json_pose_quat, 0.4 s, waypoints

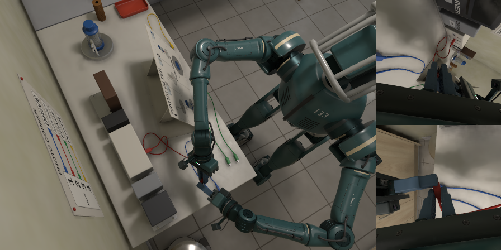R 538 16 115, 19 51 -84, 26 -85 -46, 12. L 561 33 112, 23 -86 -46, 31 -38 87, 7. Base. Camera 731 68 1134, -24 -25 -94, -84 54 7
{"right": {"position": [0.538, 0.016, 0.115], "rotation": [0.254, -0.954, -0.103, -0.125], "gripper": 0.012}, "left": {"position": [0.561, 0.033, 0.112], "rotation": [0.521, 0.831, 0.195, 0.014], "gripper": 0.007}, "base": [0.000, 0.000, 0.000]}

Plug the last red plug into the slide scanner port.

{"right": {"gripper": 0.000}, "left": {"position": [0.560, 0.035, 0.113], "gripper": 0.022}}
